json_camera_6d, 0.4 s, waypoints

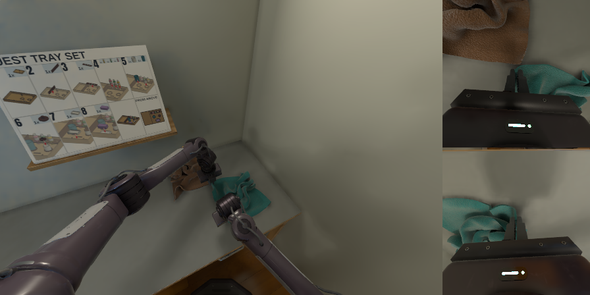R 23 311 655, 0 57 82, -87 41 -28, 3. L -53 186 789, 4 65 76, 90 -35 26, 4. Base. Head 0 43. Camera 1515, 0 -73 -68
{"right": {"position": [0.023, 0.311, 0.655], "rotation": [0.496, 0.713, -0.495, -0.868, 0.408, -0.282], "gripper": 0.003}, "left": {"position": [-0.053, 0.186, 0.789], "rotation": [-0.432, -0.670, 0.604, 0.901, -0.350, 0.255], "gripper": 0.004}, "base": [0.000, 0.000, 0.000], "head": [0.001, 0.750]}

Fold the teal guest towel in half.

{"right": {"position": [0.026, 0.282, 0.635], "rotation": [0.572, 0.727, -0.379, -0.820, 0.503, -0.272], "gripper": 0.000}, "left": {"position": [-0.060, 0.164, 0.759], "rotation": [-0.471, -0.665, 0.579, 0.880, -0.398, 0.258], "gripper": 0.000}, "base": [0.000, 0.000, 0.000], "head": [-0.009, 0.750]}
